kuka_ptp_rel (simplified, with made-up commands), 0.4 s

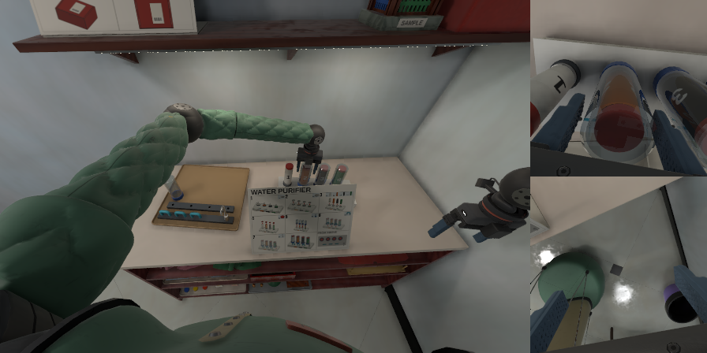R joints 102 99 -112 138 -100 84 -140, 438 -500 316, 0 0 -100, 0 -100 0, 110. L joints 81 12 -103 78 84 -73 64, 815 -120 150, 0 0 -100, -8 -100 0, 69. Torso joints 860. Base. Head 7 47. Camera 142 2 818, 67 8 -74, 12 -99 -1

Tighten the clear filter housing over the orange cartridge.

R: PTP_REL {A1 0.07, A2 0.02, A3 0.10, A4 0.03, A5 0.11, A6 0.12, A7 0.00}
L: PTP_REL {A1 -0.66, A2 0.19, A3 1.16, A4 0.17, A5 -0.99, A6 -0.48, A7 47.24}
SET_torso({t1 -1.1})
